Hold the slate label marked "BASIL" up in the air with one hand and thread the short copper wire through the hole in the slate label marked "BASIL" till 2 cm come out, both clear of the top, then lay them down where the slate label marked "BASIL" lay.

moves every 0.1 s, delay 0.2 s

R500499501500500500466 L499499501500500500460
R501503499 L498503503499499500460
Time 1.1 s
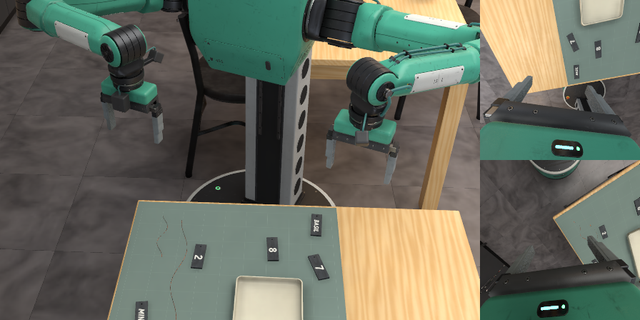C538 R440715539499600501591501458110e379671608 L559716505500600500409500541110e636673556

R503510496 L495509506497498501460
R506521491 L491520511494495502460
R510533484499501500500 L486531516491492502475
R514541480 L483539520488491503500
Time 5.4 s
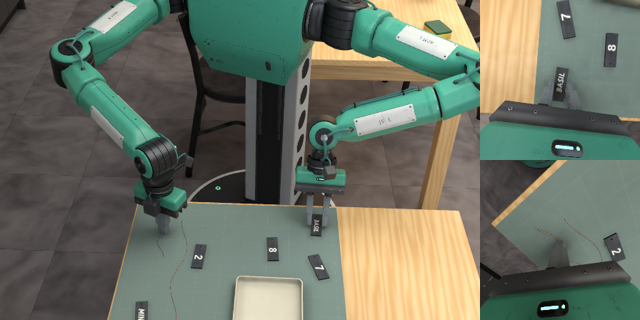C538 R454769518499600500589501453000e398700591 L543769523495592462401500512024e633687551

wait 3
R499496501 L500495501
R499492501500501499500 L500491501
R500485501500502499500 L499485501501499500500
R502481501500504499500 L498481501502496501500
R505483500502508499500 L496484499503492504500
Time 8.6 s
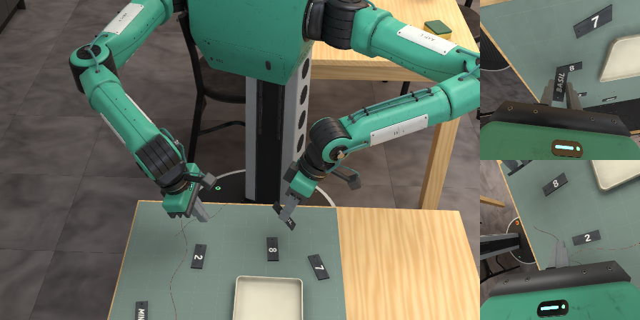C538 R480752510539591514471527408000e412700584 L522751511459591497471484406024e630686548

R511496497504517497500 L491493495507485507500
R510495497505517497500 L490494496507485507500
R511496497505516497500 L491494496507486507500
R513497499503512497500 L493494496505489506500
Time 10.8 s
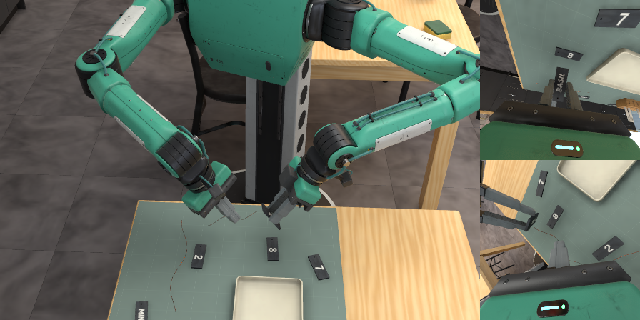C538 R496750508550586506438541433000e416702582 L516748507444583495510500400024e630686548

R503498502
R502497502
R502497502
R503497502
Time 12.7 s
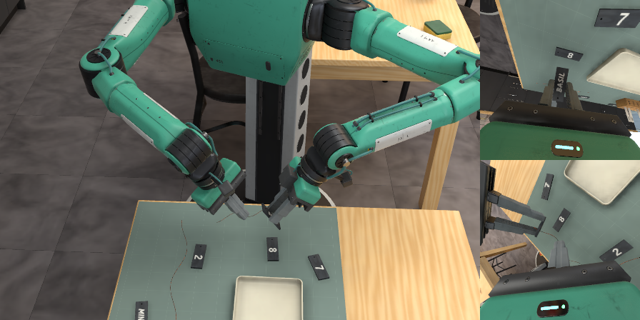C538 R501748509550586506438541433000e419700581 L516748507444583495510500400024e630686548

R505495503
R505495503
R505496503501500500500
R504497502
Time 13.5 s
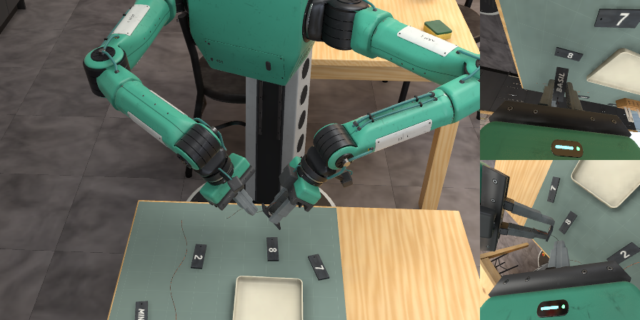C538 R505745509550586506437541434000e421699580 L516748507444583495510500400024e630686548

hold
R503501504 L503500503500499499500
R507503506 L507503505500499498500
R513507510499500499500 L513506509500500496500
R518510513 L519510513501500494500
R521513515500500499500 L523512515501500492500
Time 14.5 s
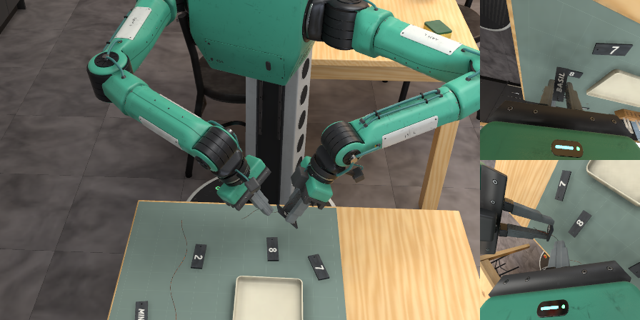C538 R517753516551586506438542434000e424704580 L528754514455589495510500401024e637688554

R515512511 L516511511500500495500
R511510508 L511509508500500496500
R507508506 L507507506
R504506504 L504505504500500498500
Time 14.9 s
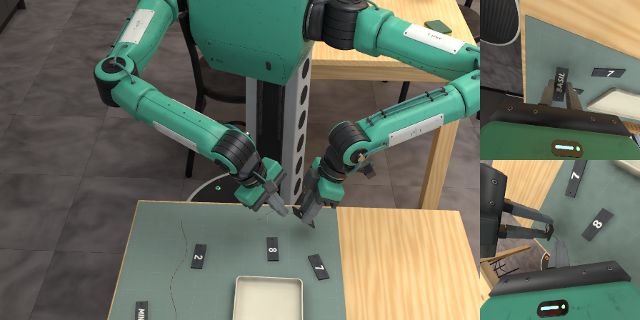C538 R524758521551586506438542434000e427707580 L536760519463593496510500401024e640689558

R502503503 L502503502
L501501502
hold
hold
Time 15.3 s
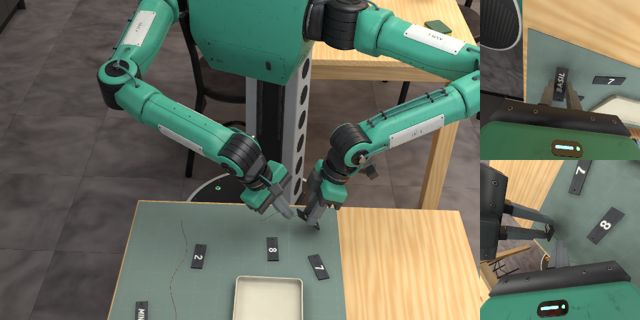C538 R526761522551586506438542434000e428708580 L538762520465594496510500401024e640689558

hold
R499500501500500500526
hold
R500499501
hold
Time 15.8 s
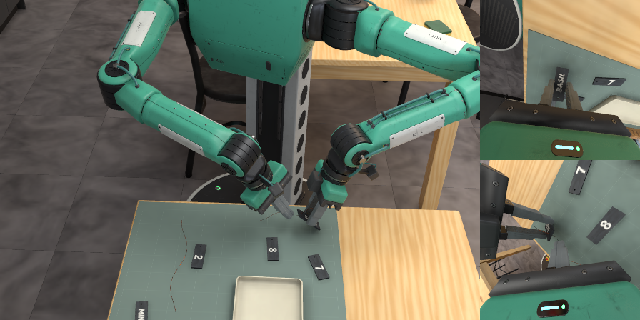C538 R526761522551586506438542434015e428708580 L538762520465594496510500401024e640689558

hold
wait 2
R497496501
R495491501
R490484501
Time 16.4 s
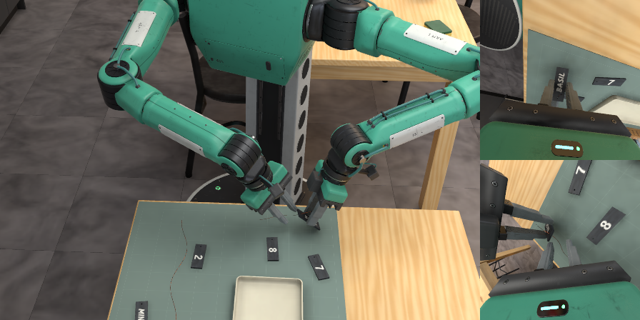C538 R526761522551586506438542434026e428708580 L538762520465594496510500401024e640689558

R485479500 Le497497497
R478474498 L500499501500502498500
R473470498 L501500501500503495500
R468468498 L501501501500505492500
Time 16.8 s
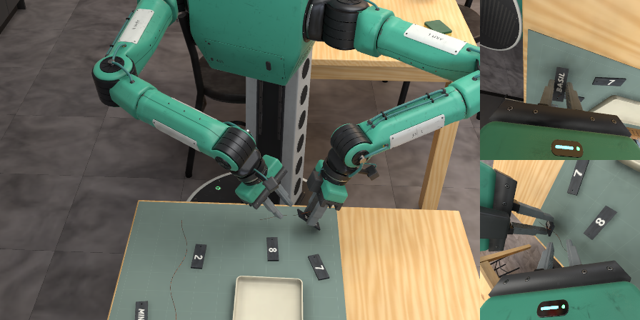C538 R521754522551586506438542434026e422703581 L538762520466594496510500401024e640689558

R464468498 L502502502500507490500
R465470498500500500500 L503502503501508488500
R468472498 L504502502500508487500e482493483
R478479499e488488505 L503502501499508487500
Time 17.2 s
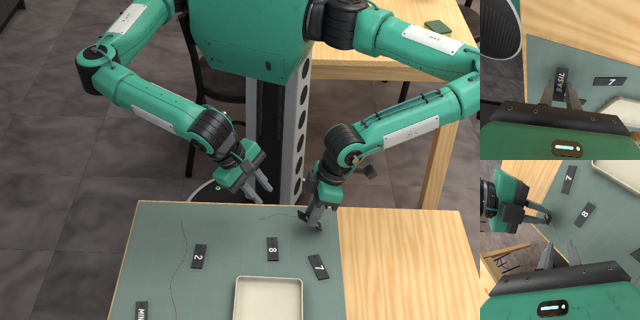C538 R507741520551586506437542434026e412697583 L539763520477597499501499400024e635687553

R486486500 L503502501499508486500
R493493501 L503503502499508486500
R497498501 L503504502499508487500
L502503501498508488500
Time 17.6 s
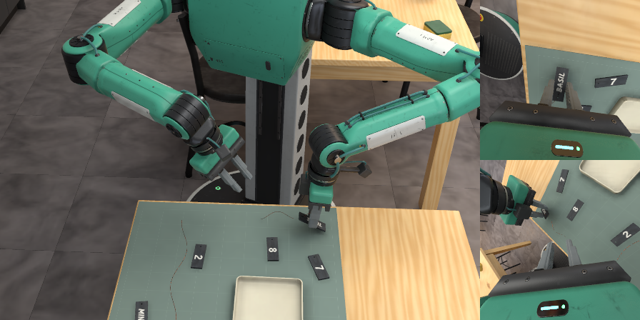C538 R499733520551586506437542434026e408693585 L541764520496600500489500401024e627684546

L502503501497508487500
L501504501497508488500
L501504501497507489500
L501503501498505492500
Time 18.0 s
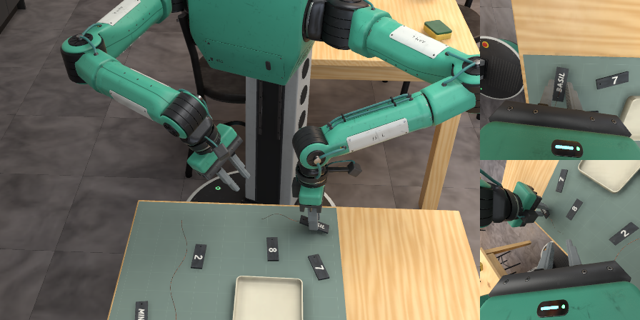C538 R499733519551586506437542434026e408693585 L542766520514599496478500403024e619683540

L500501501499503494500
L500499501499501497500
hold
hold
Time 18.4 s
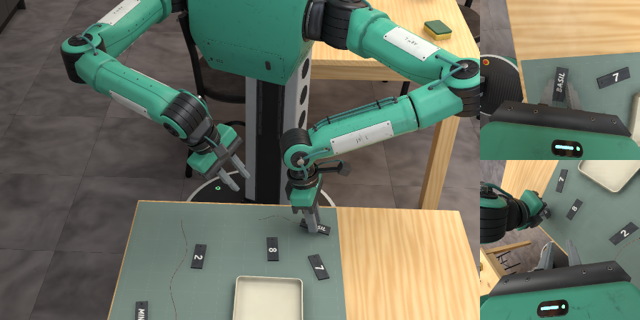C538 R499733519551586506437542434026e408693585 L542768520525597493471500404024e615683537

hold
L499499501500500500516
hold
hold
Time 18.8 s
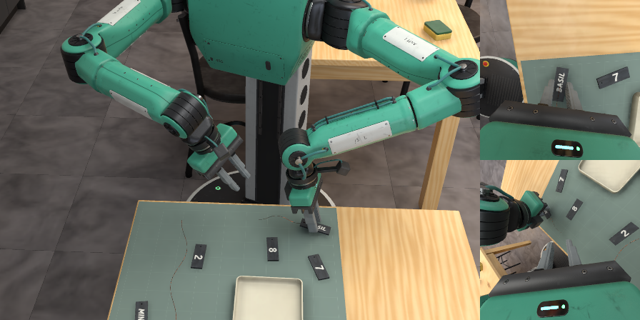C538 R499733519551586506437542434026e408693585 L542768520525597492471500404024e615683537

hold
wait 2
L502496501
L506491500
L510483498
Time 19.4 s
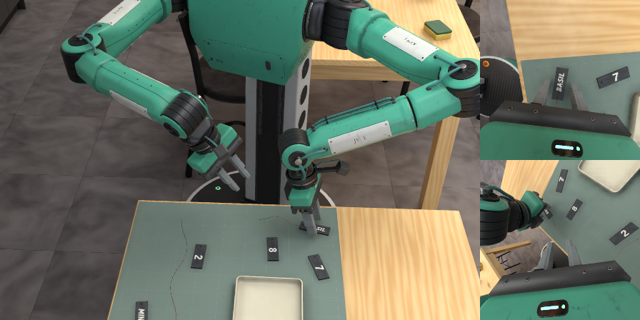C538 R499733519551586506437542434026e408693585 L543767520525597493471500404040e615683538

L514477497
L517470496
L519465496
L519459496e520490516
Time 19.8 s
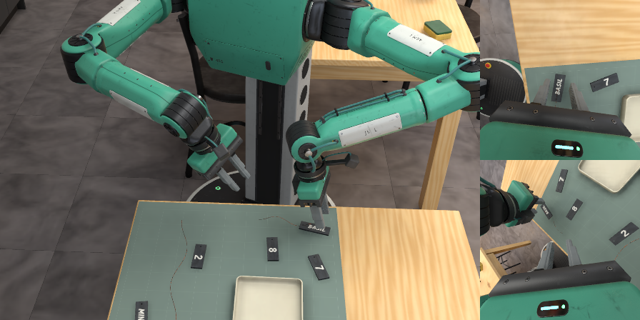C538 R499733519551586506437542434026e408693585 L548759518525597492471500404040e622680542

L518458496e517489515
L514467497e512492511
L509479499
L504489500
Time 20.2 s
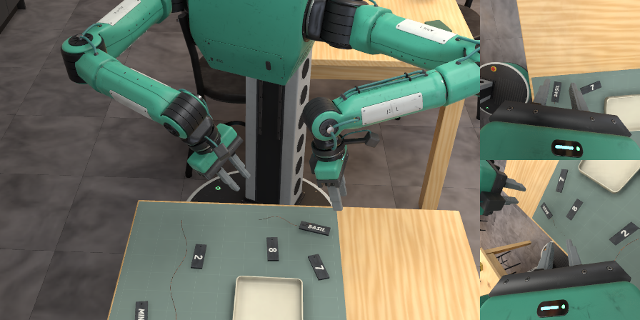C538 R499733520551586506437542434026e408693585 L556743516524597492471500404040e630677549

hold
hold
hold
hold
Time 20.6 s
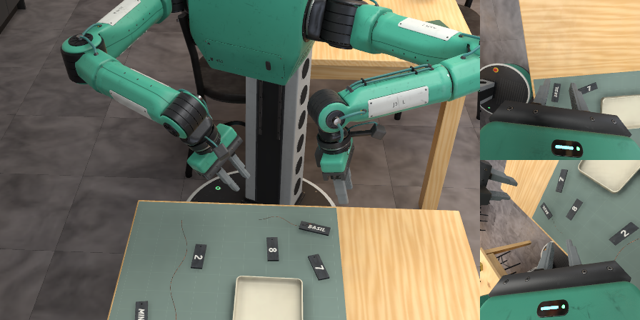C538 R499733519551586506437542434026e408693585 L557740516525597493471500404040e630676550

hold
hold
hold
hold
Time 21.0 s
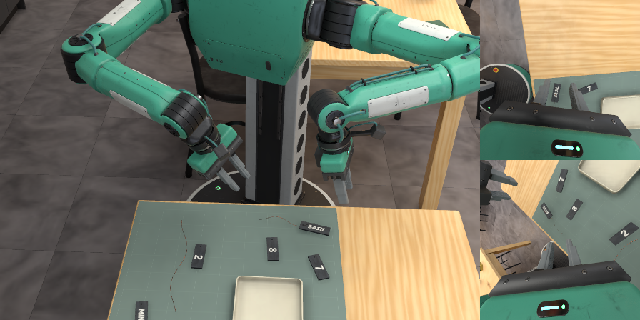C538 R499733519551586506437542434026e408693585 L557740516525597493471500404040e630676549

hold
hold
hold
hold
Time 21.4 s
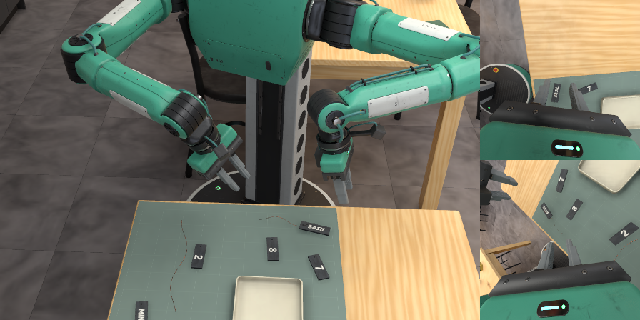C538 R499733519551586506437542434026e408693585 L557740516525597493471500404040e630676550

done
